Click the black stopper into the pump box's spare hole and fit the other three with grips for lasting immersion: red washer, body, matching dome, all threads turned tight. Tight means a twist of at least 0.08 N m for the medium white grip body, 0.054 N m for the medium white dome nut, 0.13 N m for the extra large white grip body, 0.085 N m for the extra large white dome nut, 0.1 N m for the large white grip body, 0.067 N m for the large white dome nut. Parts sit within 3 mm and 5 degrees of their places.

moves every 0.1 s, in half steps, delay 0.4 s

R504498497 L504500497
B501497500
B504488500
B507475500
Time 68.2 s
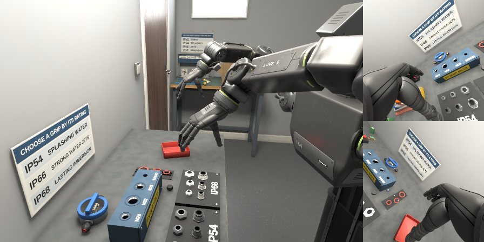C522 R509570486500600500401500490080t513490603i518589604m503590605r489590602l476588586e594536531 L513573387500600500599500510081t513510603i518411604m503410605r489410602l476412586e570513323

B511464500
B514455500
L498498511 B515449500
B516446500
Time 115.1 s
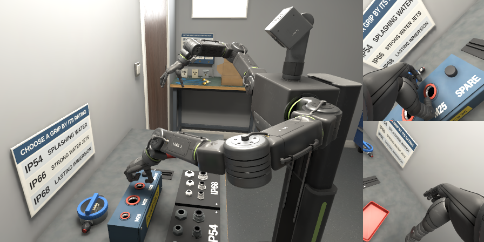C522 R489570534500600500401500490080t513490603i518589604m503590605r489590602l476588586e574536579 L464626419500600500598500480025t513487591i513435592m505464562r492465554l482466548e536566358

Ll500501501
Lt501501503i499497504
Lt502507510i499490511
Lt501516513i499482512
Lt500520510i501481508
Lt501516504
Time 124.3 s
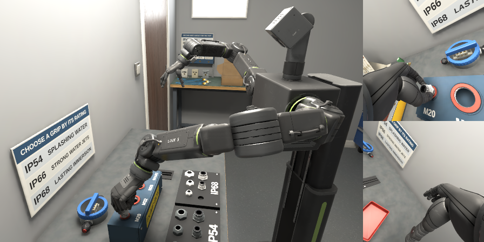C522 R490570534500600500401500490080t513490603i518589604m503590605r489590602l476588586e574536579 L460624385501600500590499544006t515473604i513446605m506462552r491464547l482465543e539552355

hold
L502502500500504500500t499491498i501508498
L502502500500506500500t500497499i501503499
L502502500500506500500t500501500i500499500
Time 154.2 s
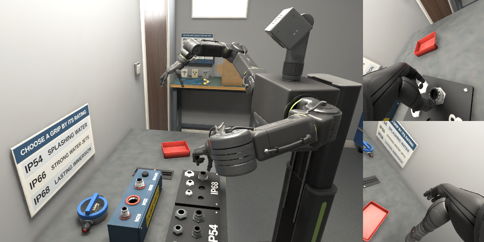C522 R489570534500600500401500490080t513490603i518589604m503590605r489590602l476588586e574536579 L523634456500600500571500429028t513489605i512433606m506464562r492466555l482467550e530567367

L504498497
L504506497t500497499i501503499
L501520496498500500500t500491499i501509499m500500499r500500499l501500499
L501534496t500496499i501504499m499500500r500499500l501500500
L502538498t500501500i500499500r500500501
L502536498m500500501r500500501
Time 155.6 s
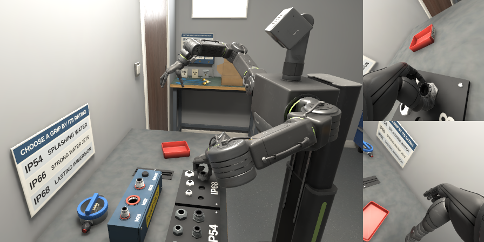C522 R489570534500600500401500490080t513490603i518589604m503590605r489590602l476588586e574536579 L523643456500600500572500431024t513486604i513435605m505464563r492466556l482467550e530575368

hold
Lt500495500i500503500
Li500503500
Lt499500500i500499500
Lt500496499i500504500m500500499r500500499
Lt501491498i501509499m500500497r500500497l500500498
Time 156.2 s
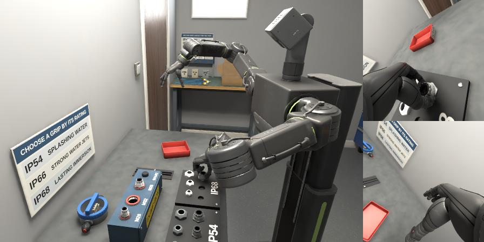C522 R489570534500600500401500490080t513490603i518589604m503590605r489590602l476588586e574536579 L523643456500600500572500431016t513480605i513439605m505464563r492466556l482467550e530575368

Lt501489497i501512498
Lm500500497
L504492497500496500500t501488497i501512497m500500497r500500498l500500498
L502480498500490500500r500500498
L497468494500478502500m500500497r500500498l501500498e496488503
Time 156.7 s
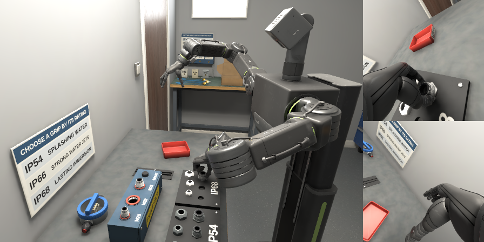C522 R489570534500600500401500490080t513490603i518589604m503590605r489590602l476588586e574536579 L523643456500600500572500431015t513479604i513440605m505464561r492466554l482467549e530575368

L488464488500468502500r500500498l501500498e496486503
L470460471500458500500e502482491
L446456449500454500500m500500498r500500498l500500498e513472469
L428452432500454500500e521464458
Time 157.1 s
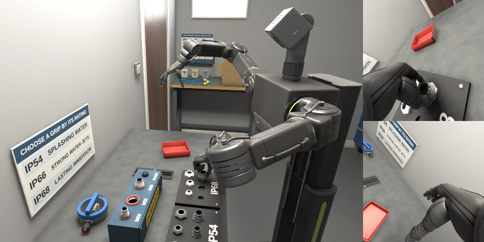C522 R489570534500600500401500490080t513490603i518589604m503590605r489590602l476588586e574536579 L523641455500600500575499433014t513479604i513440605m505464557r492466552l482467547e530575368

L416452422500454502500e525462457
L412456419500454502500m500499498r500499498l500499499
L410458419500452502500
L409462417500452500500
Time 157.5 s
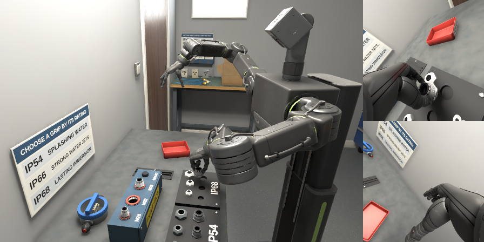C522 R489570534500600500401500490080t513490603i518589604m503590605r489590602l476588586e574536579 L516634450500600500589500454014t513479604i513440605m505464555r492466550l483467545e531571366

L409464417500452500500e515462481
L409468415498454500500e510454488
L409468415498454502500e507460493
L409472415498452502500t500488497r499499499l500499499e502474500
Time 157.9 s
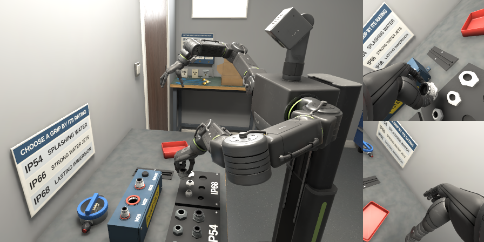C522 R489570534500600500401500490080t513490603i518589604m503590605r489590602l476588586e574536579 L499626434500600501599500484015t513479604i513440605m505463553r492466548l482466544e536565357

L407476415500452502500e496470509
L409482417500452500500e491474516
L414488420500454500500e486486521
L427496434498454502500e481492528
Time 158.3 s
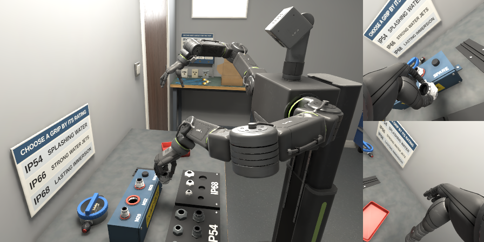C522 R489570534500600500401500490080t513490603i518589604m503590605r489590602l476588586e574536579 L482620419500600500599500513015t513479604i513440605m505463553r492465548l482465543e538558355

L446506451498454502500e475484539
L468510469498452502500e472474548
L485512483498452500500e473464554
R504498499 L495508493498462500500e477470549
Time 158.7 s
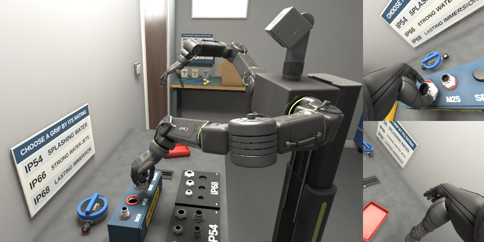C522 R489570534500600500401500490080t513490603i518589604m503590605r489590602l476588586e574536579 L468618407501600501593499537015t512479604i513440605m505463553r491465547l482465543e537555357

L500504498498478502500
hold
L504500497
hold
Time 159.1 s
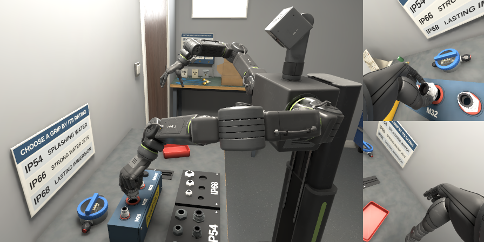C522 R489570534500600500401500490080t513490603i518589604m503590605r489590602l476588586e574536579 L462620402500600501578499562015t512479604i513440605m505463553r491465547l482465543e533551364

hold
L502508500500500498500
L502516500
L504520499
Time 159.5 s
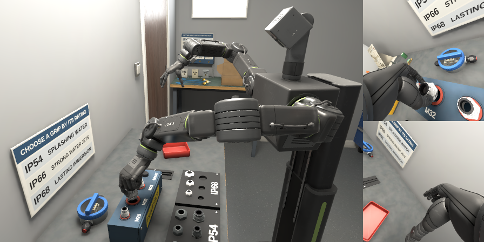C522 R489570534500600500401500490080t513490603i518589604m503590605r489590602l476588586e574536579 L462621402499600500574500567015t512479604i513440605m505463553r491465547l482465543e531549368

L504518497
L502514498
L502510498500508500500
L502506498502546500500
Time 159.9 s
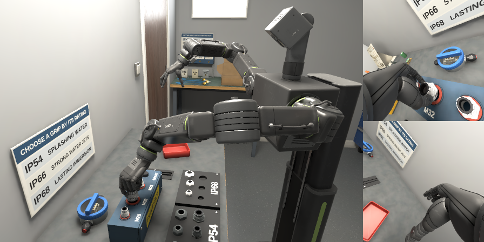C522 R489570534500600500401500490080t513490603i518589604m503590605r489590602l476588586e574536579 L462623402500600500574500567015t512479604i513440605m505463553r491465547l482465543e530550368

L502504498502590500500e533498445
L502504498502620500500
L504504497500626502500t502488497r500499500e544498439
L502502498500590502500
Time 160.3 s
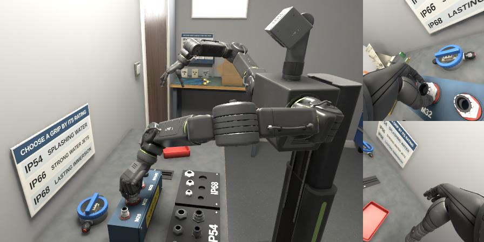C522 R490570534500600500401500490080t513490603i518589604m503590605r489590602l476588586e574536579 L462625402500600500576500564015t512479604i512441605m505463553r491465547l482465543e530551368

L502502498500548502500
hold
hold
hold
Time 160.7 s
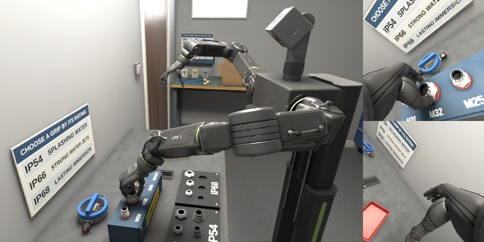C522 R490570534500600500401500490080t513490603i518589604m503590605r489590602l476588586e574536579 L462625402501600500600499504015t513479604i512441605m505463553r491464547l482465543e537550358

L502500498
hold
L502500500
L502500500t499488498
hold
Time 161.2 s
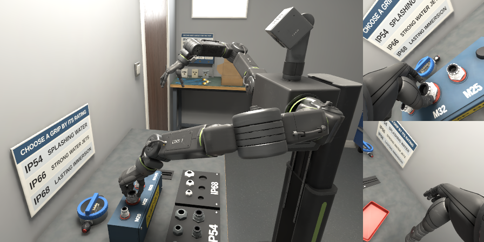C522 R490570534500600500401500490080t513490603i518589604m503590605r489590602l476588586e574536579 L462625401500600500600500491015t514480604i512441605m505463553r491464547l482465543e539550355

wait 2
L502500498
hold
L502502500500502500500t500494499i501505499
L502504500500504500500t500501500i500499500
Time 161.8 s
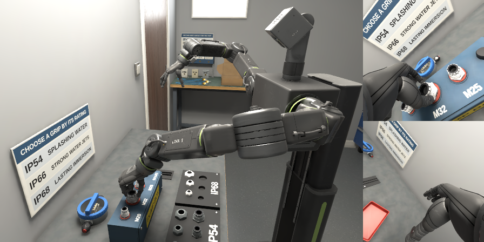C522 R490570534500600500401500490080t513490603i518589604m503590605r489590602l476588586e574536579 L462625401500600500600500491015t513480605i513441605m505463553r491464547l482465543e539550355

L502504500500506500500
L502504500502508500500t500502500i500498500e501512496
L510504500t500502500i500498500e508520486
L520508500t500503500i500497500e509522484
L530508509t500509500i500491500m500501504r500502502l500501501
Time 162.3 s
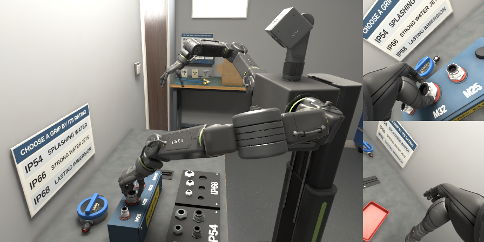C522 R490570534500600500401500490080t513490603i518589604m503590605r489590602l476588586e574536579 L462625402500600500599500489018t513481605i512440605m505463553r491464547l482465543e539550355

L536508520i500492500m500501506r500502505l501502504
L541506523i501495500m500501507r500501504l500501503
L548504516i502499501m500500505r500500503l500501505
L548504497t499501500i502503501m500500504r500500502
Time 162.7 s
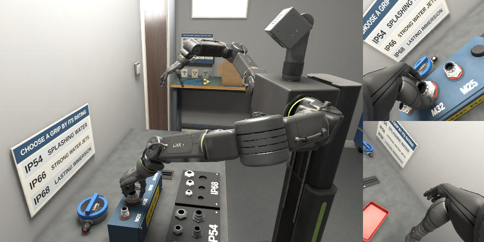C522 R489570534500600500401500490080t513490603i518589604m503590605r489590602l476588586e574536579 L463626402500600500599500487022t513484605i512434605m505463553r491464547l482465543e540553354

L547504477i501507501l501501503
L533504457i499510501r500500502l501501502
L514504443i498513501l500500501
L488504437i495511500r500500502l500500501e512496490
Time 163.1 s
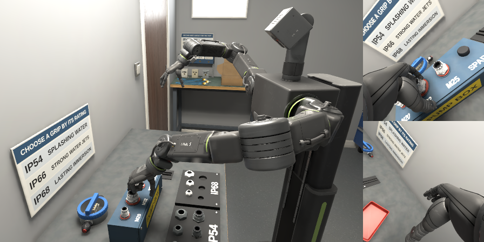C522 R489570534500600500401500490080t513490603i518589604m503590605r489590602l476588586e574536579 L470626405500600500599500487036t513491605i513421605m505464560r491466551l482467547e542553351

L462504450i496503499
L449502477i497498499
L447500508i497496500r500500501
L463496533i499496500
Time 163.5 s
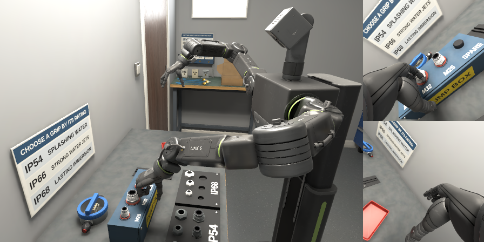C522 R490569534500600500401500490080t513490603i518589604m503590605r489590602l476588586e574536579 L475626398500600501599500486029t512491605i516435606m505464562r491466554l482467550e548554345

L482496546498500502500i500494501
L505498550i501496500
L521498545i502500500
L535498534i502504500e497494505
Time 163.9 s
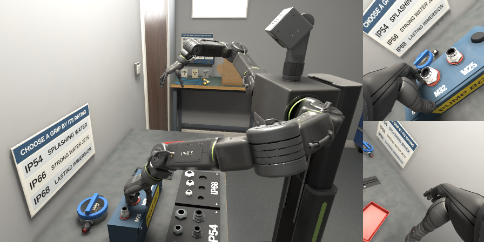C522 R489570533500600500401500490080t513490603i518589604m503590605r489590602l476588586e574536579 L466627396501600501599499487030t512491605i511433605m505464562r492466555l482467550e543554350

L546498518i502507500
L550500497i502508501
L546502475i501509500
L530502456i499510500
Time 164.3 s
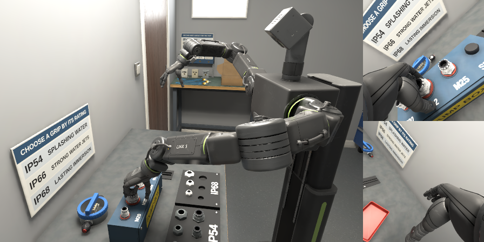C522 R489570534500600500401500490080t513490603i518589604m503590605r489590602l476588586e574536579 L466627403500600500599500487035t512491605i511424605m505464562r492466555l482467550e541554352

L511502441i497508500
L488502445
L465502456i498499500
L452500480i498497500
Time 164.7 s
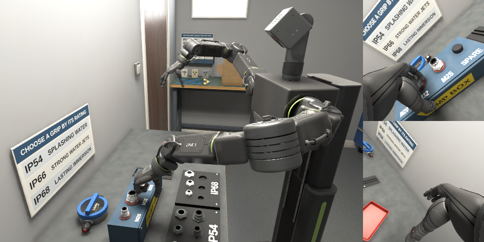C522 R490570534500600500401500490080t513490603i518589604m503590605r489590602l476588586e575536579 L474627404500600500599500486032t512491605i516430605m505464562r492466555l482467550e544553349

L450498507i499495500e465496533
L463498531i500496500e461494540
L482498544i500495500
L503498550i502496500
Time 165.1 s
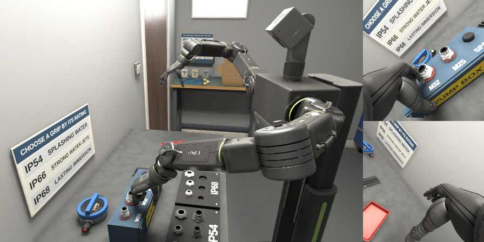C522 R490570533500600500401500490080t513490603i518589604m503590605r489590602l476588586e574536579 L471627395500600500599500487028t512491605i513436605m505464562r492466555l482467550e547554346

L521498547
L537498534i503503500
L548500518i502506500
L548500495
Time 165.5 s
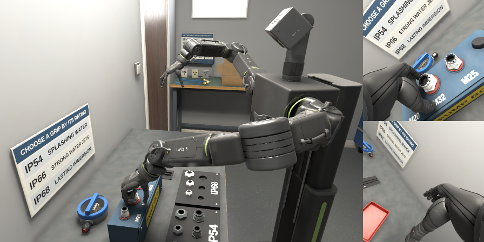C522 R489570533500600500401500490080t513490603i518589604m503590605r489590602l476588586e574536579 L465627399500600500599500487033t512491605i511428605m505464562r492466555l482467550e542553351

L544502476i500508501
L530502456i499509501
L513502441i498508500
L489502441i498504500e516494487
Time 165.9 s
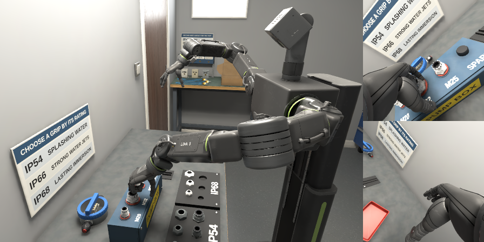C522 R489570534500600500401500490080t513490603i518589604m503590605r489590602l476588586e575536579 L470627405500600500599500486034t512491605i514425605m505464562r492466555l482467550e541553352

L465502452i498500500
L450500481i498497500
L447498510i499496500
L461498534i500496500
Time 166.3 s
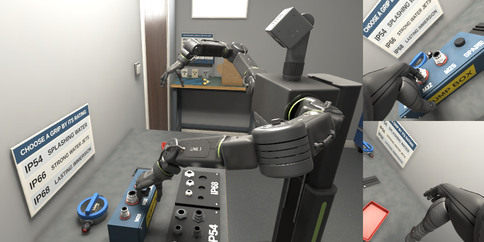C522 R490570534500600500401500490080t513490603i518589604m503590605r489590602l476588586e574536579 L475627398500600500599500486029t512491605i514435606m505464562r492466555l482467550e547554346

L482498546i500494500
L505498550i501496500
L523498547
L537498536i502503500
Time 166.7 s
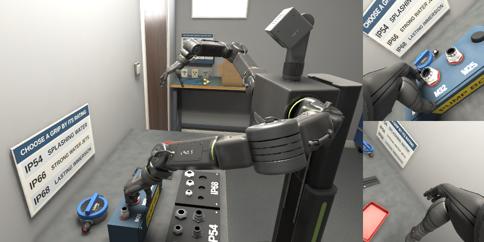C522 R489570533500600500401500490080t513490603i518589604m503590605r489590602l476588586e574536579 L466627395501600500599500487029t512491605i512434606m505464562r492466555l482467550e545553348

L546500518i502505500e510494490
L549500509i502507500
L543502510i501508500
L511500514i500509500
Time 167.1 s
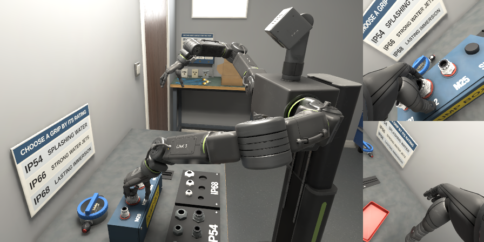C522 R489570534500600500401500490080t513490603i518589604m503590605r489590602l476588586e575536579 L467627404500600500599500487034t512491605i512424605m505464562r492466555l482467550e541553352

L462500517i499505500
L435496498500490500500i499500500
L435492465500474500500i499498500e480498524
L455490453500462500500e487496517
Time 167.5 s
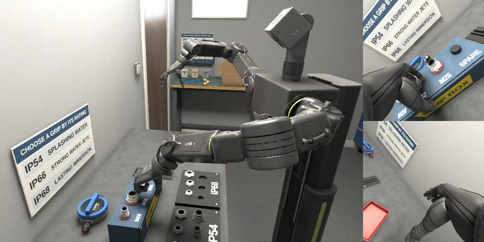C522 R490570534500600500401500490080t513490603i518589604m503590605r489590602l476588586e574536579 L473627407500600500599500487031t512491605i514432605m505464562r492466555l482467550e542553351

L479490465500458502500
L495494483500468502500
hold
L502498500500492500500
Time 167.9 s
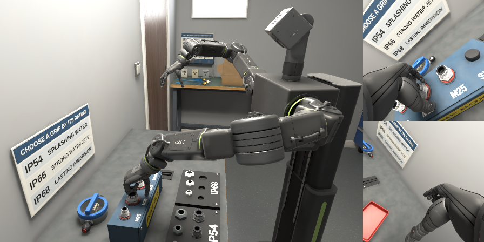C522 R489570534500600500401500490080t513490603i518589604m503590605r489590602l476588586e574536579 L463626403501600500600499499031t512491605i513431605m505464562r492466555l482467550e538553356

L502500500
hold
Li500501500
Lt501496500i500505500
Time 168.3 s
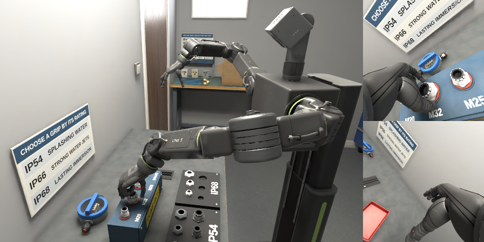C522 R490570534500600500401500490080t513490603i518589604m503590605r489590602l476588586e574536579 L462626401500600501599500513031t512491605i513431605m505464562r492466555l482467550e537553357

hold
Li500505500
Lt500496500i500505500
Lt500496500
Lt500496500i500504500
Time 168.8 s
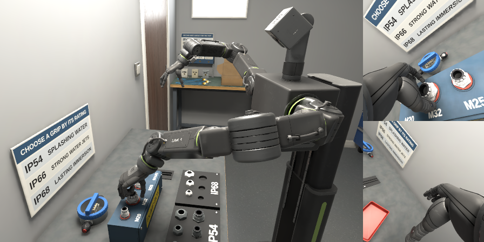C522 R489570534500600500401500490080t513490603i518589604m503590605r489590602l476588586e574536579 L462626401500600500599500514030t512491605i513432605m505464562r492466555l482467550e537553357

Lt500495500i500504500
Lt500495500i500504500
Lt500495500i500499500
Lt500495499i500504499
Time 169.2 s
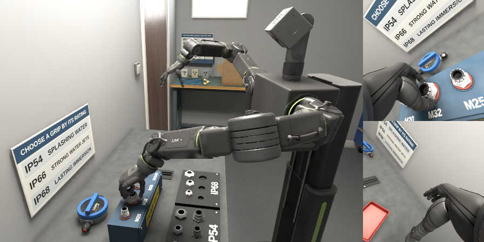C522 R489570534500600500401500490080t513490603i518589604m503590605r489590602l476588586e574536579 L462626401500600500599500514022t513486605i513439605m505464562r492466555l482467550e537553357

Lt501488497i502512497m500500498r500500498l500500498
Lt501482495i502519495m500500497l501500498
L502498500500514500500t502481494i503520494r500500497
L502498500500536500500t502480494m500500497l501499498
L504498499500554500500m500500497r500500498
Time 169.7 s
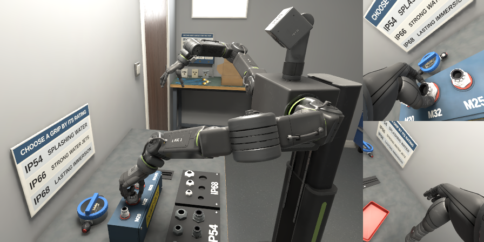C522 R490570534500600500401500490080t513490603i518589604m503590605r489590602l476588586e574536579 L462626401500600500599500514017t513482605i513440605m505464562r492466555l482467550e537553357

L504498499500562500500i502519494r500500498l500500498e515498483
L502498500500564500500t500481495m500500497r500500498l500500498
L502498500500564500500
L502498500500564502500t497482495m500500497r500500498l500500498
